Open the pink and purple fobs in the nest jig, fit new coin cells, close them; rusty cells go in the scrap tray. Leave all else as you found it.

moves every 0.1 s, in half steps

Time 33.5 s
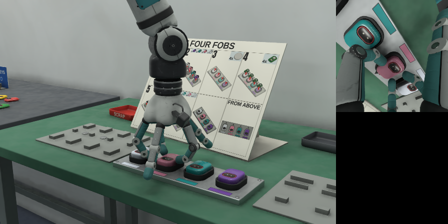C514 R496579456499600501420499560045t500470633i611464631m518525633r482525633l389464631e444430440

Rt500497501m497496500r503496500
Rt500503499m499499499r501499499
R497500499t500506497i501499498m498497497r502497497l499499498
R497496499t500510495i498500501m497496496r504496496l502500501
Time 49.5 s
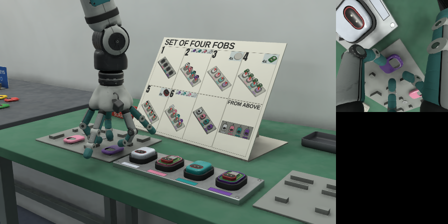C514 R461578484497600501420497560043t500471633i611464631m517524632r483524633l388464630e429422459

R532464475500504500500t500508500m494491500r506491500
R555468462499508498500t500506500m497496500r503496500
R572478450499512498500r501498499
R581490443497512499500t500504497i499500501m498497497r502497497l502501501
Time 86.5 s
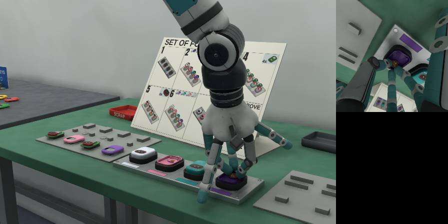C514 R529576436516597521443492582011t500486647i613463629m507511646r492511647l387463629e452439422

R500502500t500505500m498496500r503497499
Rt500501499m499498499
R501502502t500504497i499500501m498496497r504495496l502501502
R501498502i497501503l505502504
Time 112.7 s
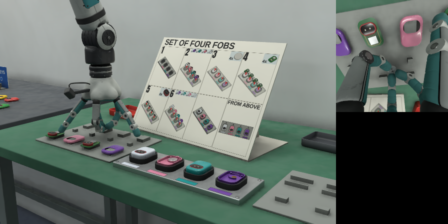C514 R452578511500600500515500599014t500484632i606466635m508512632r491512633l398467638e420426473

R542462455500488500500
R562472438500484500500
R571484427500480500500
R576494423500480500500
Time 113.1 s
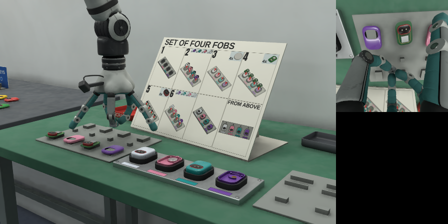C514 R464572499500600501503499600014t500484632i606466635m508512632r491512633l398467638e424422464

R578498421499480498500
R578498421499480498500
R576498421497482499500
R576498421497482499500
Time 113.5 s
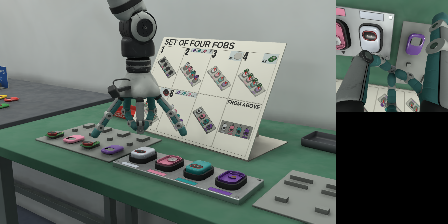C514 R479572485500600501490499600014t500484632i606466635m508512632r491512633l398467638e433424454

R576498423499480498500
R576498423500480500500
R576498423500480500500
R574500422499480498500
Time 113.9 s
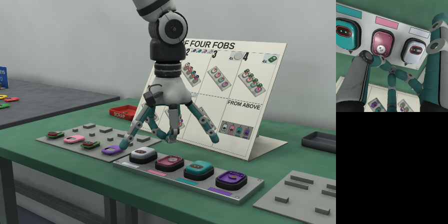C514 R498572466499600501474499596014t500484632i606466635m508512632r491512633l398467638e441428444

R574498422499482498500
R574498422499482498500
R576498421499480498500
R574498424497480499500
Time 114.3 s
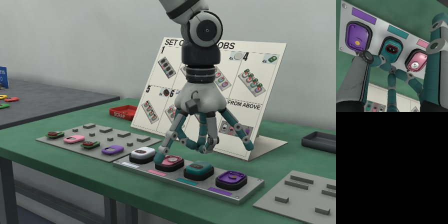C514 R515572449500600501460499592014t500484632i606466635m508512632r491512633l398467638e448434435

R569500428497482499500
R557508440499486498500
R540516456499488498500
R522520476
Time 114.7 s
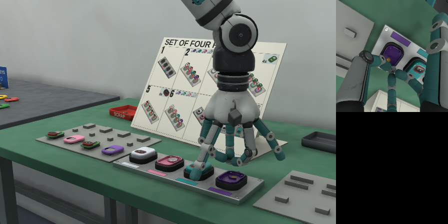C514 R527573437500600500450500587014t500484633i606466635m508512632r491512633l398467638e454442428

R508518493500498500500
R499512498
R497502499499500498500
hold
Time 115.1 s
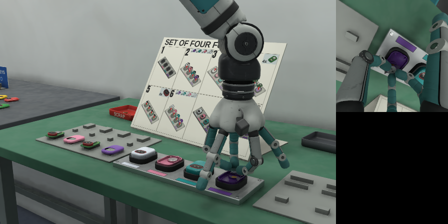C514 R529577435500600500448500586014t500484633i606466635m508512632r491512633l398467638e455445428

hold
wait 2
R498498501
R496498501
hold
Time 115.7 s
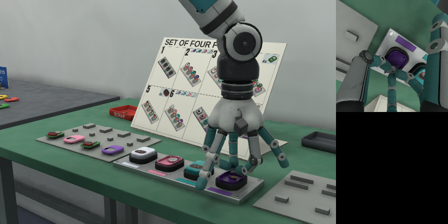C514 R529577435500600500448500586014t500484633i606466635m508512632r491512633l398467638e455445428

Rt500503498m499499500r502499499
hold
hold
R499502498
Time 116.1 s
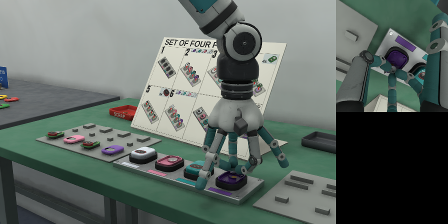C514 R529577435500600500448500586014t500485632i606466635m509512633r492512633l398467638e455445428

R499508498502500499500
R497510499
R497508499
hold
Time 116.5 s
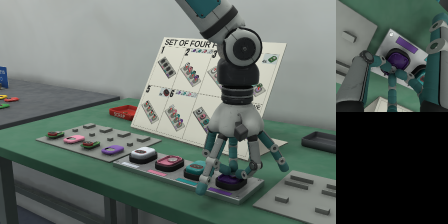C514 R529579435500600500448500586014t500485632i606466635m509512633r492512633l398467638e455446428

hold
Rt500501499r500498500
Rm500499500r500499500
Rt500499500m500501500r500501500
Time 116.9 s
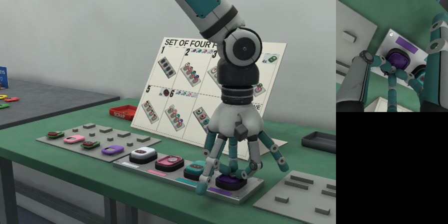C514 R529579435500600500448500586014t500485632i606466635m509512634r492512633l398467638e455446428

Rm501501500
Rt500499500r499501500
Rt500498500m501502500r499502500
Rt500498500m502503500r498503500
Rr498503501
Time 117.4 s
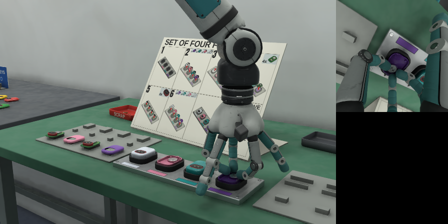C514 R529579435500600500448500586017t500483632i606466635m509513633r491514632l398467638e455446428

Rm502503501r498503501
R498494501r498502501
R498488501
R497482499i501500499r499500500l498499499
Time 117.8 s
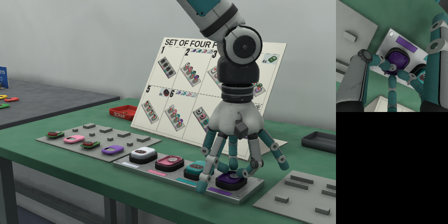C514 R529578435500600500448500586022t500482632i606466635m511516633r489516633l398467638e455445428

R497480499i504499497r500499500l494498495
R497486499i505498495m500499499l492498494
Ri505498495l493498494
Rl495498496
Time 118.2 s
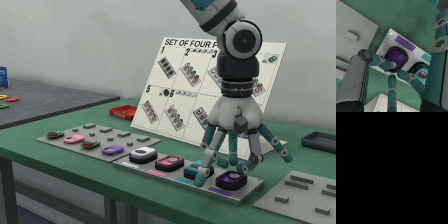C514 R529576435500600500448500586021t500482632i611464631m511515633r489516633l390464632e454444428

Ri503499498l497499497
R498496501
R494488502
R487478506500498500500
R471478520500496500500
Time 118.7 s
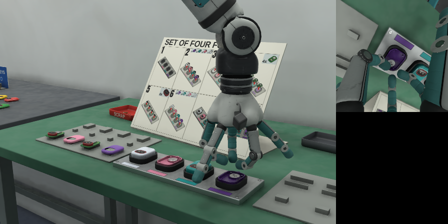C514 R528574436500600500448500585021t500482632i613464629m511515633r489515633l388463629e453442428

R451482537500494500500
R432488549500492500500
R421494556500490500500
R416498560500490500500
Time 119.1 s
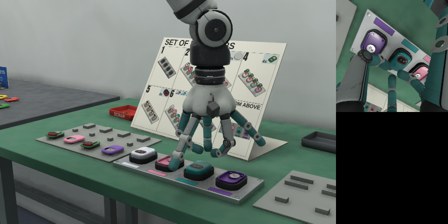C514 R515571446500600500443500582021t500482632i613464629m511515633r489515633l388463629e448433433

R416498560501490502500
R416498560501492502500
R416498560500490500500
R414498561500490500500
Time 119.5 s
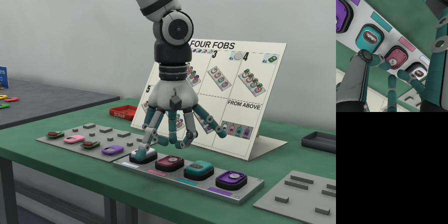C514 R497571459500600500437500578021t500482632i613464629m511515633r489515633l388463629e440426441

R414498561501490502500
R416498560501490502500
R416498560500490500500
R416498560500490500500
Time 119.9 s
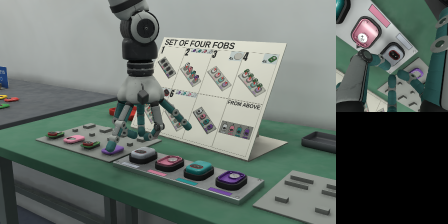C514 R479571472500600500432501573021t500482632i613464629m511515633r489515633l388463629e433421450

R416498558501490502500
R418498560503492501500
R416500560503492501500
R419504557500490500500
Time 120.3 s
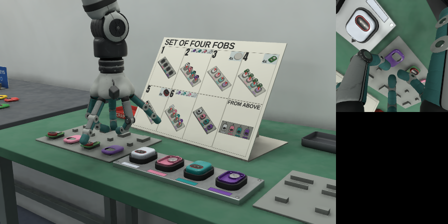C514 R463571484500600500427500569021t500482632i613464629m511515633r489515633l388463629e424418458

R424510551500490500500
R443522539503494501500
R462528525501496502500
R483526512
